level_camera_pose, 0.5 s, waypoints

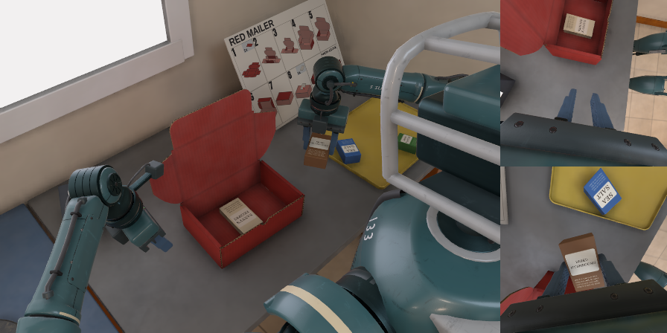R 166 725 825, 0 100 0, 95 0 -32, 54. L -175 674 505, 30 93 23, 61 0 -79, 28. Base. Camera 836, -1 69 72, 100 1 0
R541681456500600500595500468054 L456668376530593523561500421028 B500500500

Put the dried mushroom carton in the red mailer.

R516679438500600500597500526046
